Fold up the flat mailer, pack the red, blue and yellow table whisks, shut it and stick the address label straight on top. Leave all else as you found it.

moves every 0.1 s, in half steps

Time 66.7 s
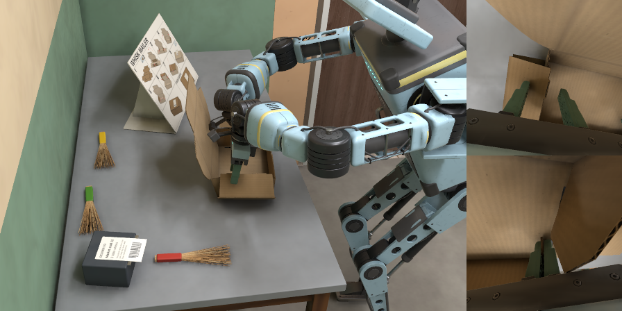C537 R519761614537592514466499594003e544701668 L504744553485599497498503600049e557676494

L509522504505498496495
hold
L508522506505500496495
hold
L508524506505500496495
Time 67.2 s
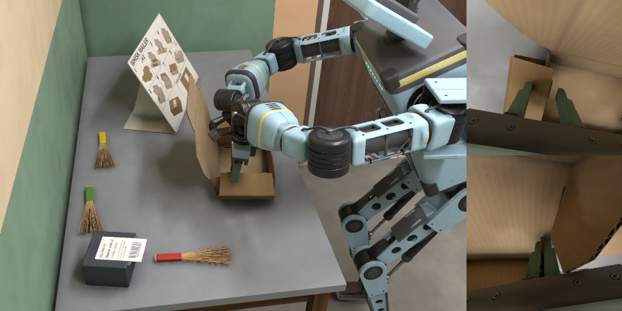C537 R519761614537592514466499594003e544701667 L504744553484599497498503600041e557676493

hold
L508524503505498496495
hold
L508526503503500495495
hold
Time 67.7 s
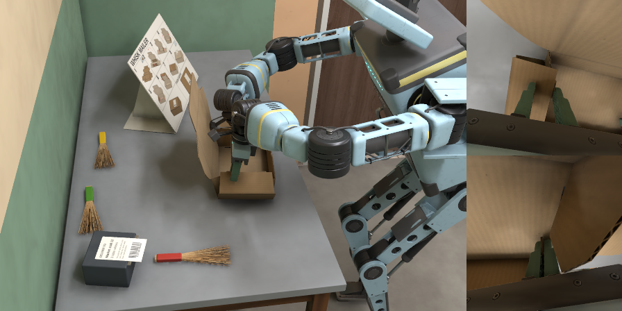C537 R519761614537592514466499594003e544701667 L504744553484599497497502600030e557676493

L509526504503500495495
hold
hold
hold
hold
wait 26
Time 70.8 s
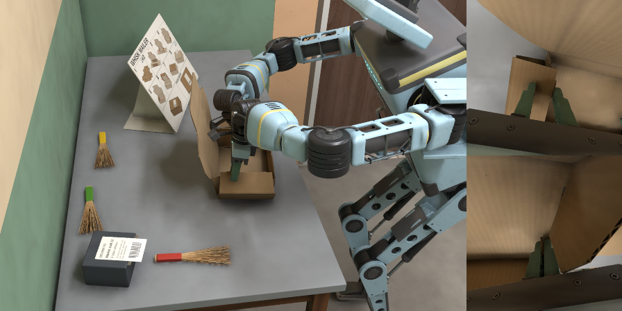C537 R519761614537592514466499594003e544701667 L504744553485599497498503600030e557676493

L505504503505498496519
L501482503505498496516e501486498
L491454503
L487436505503500499484
L485444507
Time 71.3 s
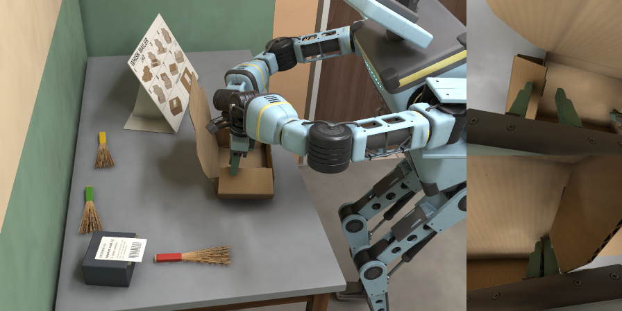C537 R519761613537592513467500594002e544701667 L503736554486599499497501600032e557672494

L487460505500500500468
L491478503
hold
hold
hold
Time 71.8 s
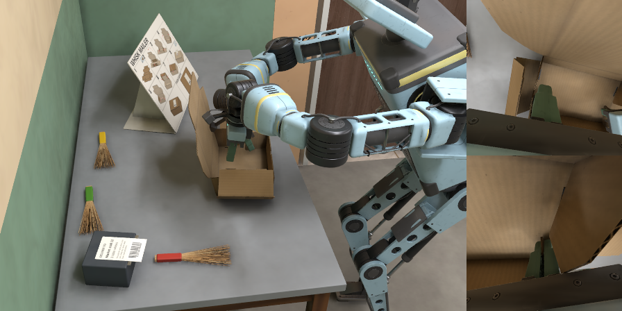C537 R519761613537592513467500594002e544701668 L501730554486599499497501600000e556670495

hold
hold
L501502498
hold
L501502498
hold
